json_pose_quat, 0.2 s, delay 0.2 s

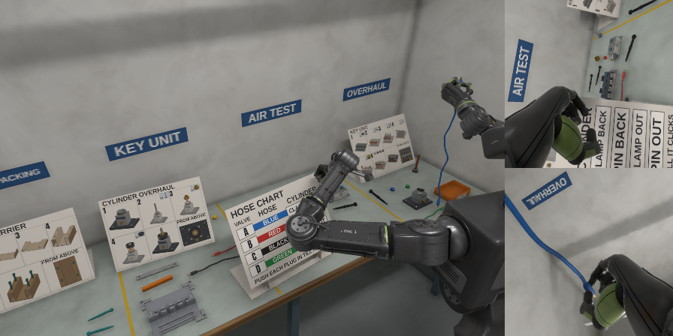R 535 -230 652, 51 -72 46, 82 57 -1, 1, tips 18 37 106, 19 60 107, 6 46 63, -10 44 55, -22 42 51. L 488 309 302, 10 41 -91, -92 39 7, 12, tips 17 -28 106, 17 -66 107, 6 -44 74, -10 -40 66, -21 -39 60. Base. Camera -474 761 1055, 84 -16 -52, -22 -97 -5
{"right": {"position": [0.535, -0.230, 0.652], "rotation": [0.757, 0.237, 0.462, -0.396], "gripper": 0.001, "thumb": [0.018, 0.037, 0.106], "index": [0.019, 0.060, 0.107], "middle": [0.006, 0.046, 0.063], "ring": [-0.010, 0.044, 0.055], "little": [-0.022, 0.042, 0.051]}, "left": {"position": [0.488, 0.309, 0.302], "rotation": [0.160, -0.534, 0.817, 0.147], "gripper": 0.012, "thumb": [0.017, -0.028, 0.106], "index": [0.017, -0.066, 0.107], "middle": [0.006, -0.044, 0.074], "ring": [-0.010, -0.040, 0.066], "little": [-0.021, -0.039, 0.060]}, "base": [0.000, 0.000, 0.000]}

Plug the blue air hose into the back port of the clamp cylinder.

{"right": {"position": [0.534, -0.230, 0.653], "rotation": [0.758, 0.237, 0.462, -0.396], "gripper": 0.000, "thumb": [0.019, 0.046, 0.101], "index": [0.020, 0.052, 0.103], "little": [-0.021, 0.042, 0.051]}, "left": {"gripper": 0.013, "thumb": [0.017, -0.027, 0.107]}}
